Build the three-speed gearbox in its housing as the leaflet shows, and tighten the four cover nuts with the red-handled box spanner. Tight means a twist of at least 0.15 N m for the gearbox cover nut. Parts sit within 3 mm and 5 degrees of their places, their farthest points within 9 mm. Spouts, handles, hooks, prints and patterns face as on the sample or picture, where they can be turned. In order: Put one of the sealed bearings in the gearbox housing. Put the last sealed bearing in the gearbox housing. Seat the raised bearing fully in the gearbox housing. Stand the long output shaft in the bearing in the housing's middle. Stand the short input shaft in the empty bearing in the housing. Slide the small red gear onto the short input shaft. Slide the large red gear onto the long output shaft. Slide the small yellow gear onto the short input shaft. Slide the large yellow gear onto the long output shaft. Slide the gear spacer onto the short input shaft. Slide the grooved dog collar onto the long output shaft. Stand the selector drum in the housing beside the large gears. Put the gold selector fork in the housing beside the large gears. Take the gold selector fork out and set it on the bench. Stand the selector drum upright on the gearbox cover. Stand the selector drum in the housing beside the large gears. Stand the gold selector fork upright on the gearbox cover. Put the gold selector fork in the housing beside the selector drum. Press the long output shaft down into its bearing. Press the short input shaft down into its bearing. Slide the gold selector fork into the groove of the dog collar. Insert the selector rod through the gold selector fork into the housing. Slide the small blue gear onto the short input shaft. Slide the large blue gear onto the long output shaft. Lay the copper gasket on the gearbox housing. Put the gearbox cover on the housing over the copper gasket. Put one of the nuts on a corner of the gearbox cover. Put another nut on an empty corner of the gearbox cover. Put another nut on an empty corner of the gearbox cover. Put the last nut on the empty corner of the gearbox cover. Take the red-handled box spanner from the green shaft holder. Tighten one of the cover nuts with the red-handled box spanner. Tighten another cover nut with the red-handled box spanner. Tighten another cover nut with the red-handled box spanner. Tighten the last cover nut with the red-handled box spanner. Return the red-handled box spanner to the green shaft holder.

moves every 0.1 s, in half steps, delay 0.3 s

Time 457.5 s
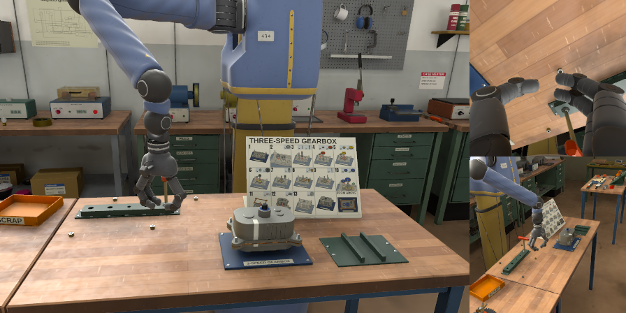C518 R447620485500600501407500536025t500475659i515522660m485522660e385467545

R499510503t500502500i500501500m500501500e494528509
R501500502
R502498503500500500500t500501501m500501501
hold
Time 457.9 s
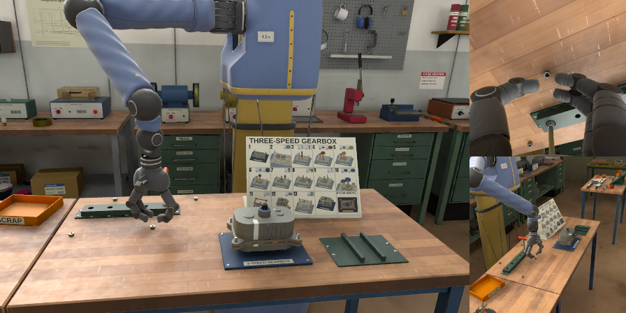C518 R442632489500600501404500529023t500475658i515521660m485521660e381478549

hold
hold
hold
hold
R503502501500498500500
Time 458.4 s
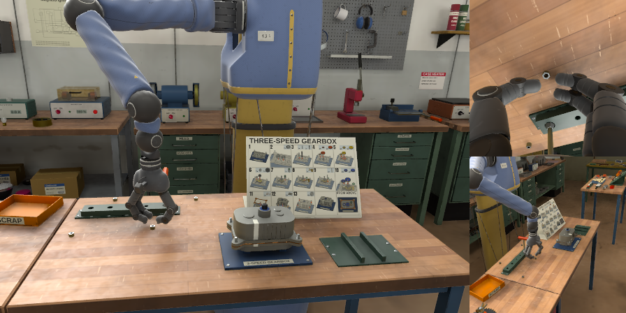C518 R442632489500600501404500529022t500477659i515522660m485522660e381479550

R503506498500496500500e502514499
R506508498500496500500e499522503
R503508501
R501508502498498501500
R501508502e498516504
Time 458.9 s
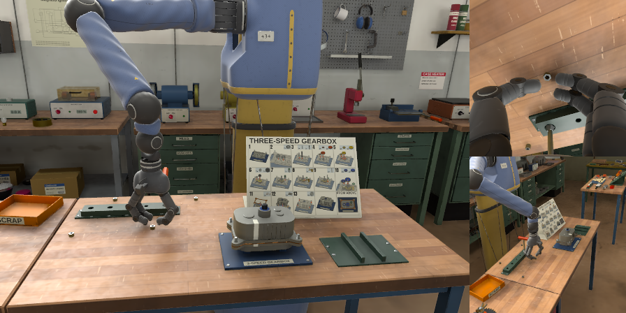C518 R443634489500600501404500527022t500477659i515522660m485522660e381480549

R502508503e499520503
R502508503
R503508501
R501506502
